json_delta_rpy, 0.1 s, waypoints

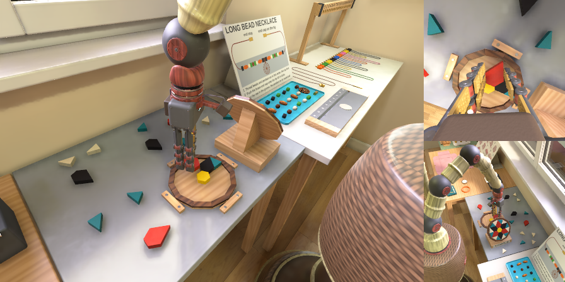R 385 409 815, 0 0 -100, 80 -60 0, 36. Camera 7 527 1202, 69 -33 -64, -39 -92 5

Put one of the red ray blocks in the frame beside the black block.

{"arm": {"position": {"x": -0.8, "y": -1.8, "z": -10.0}, "grip": 0.25}}
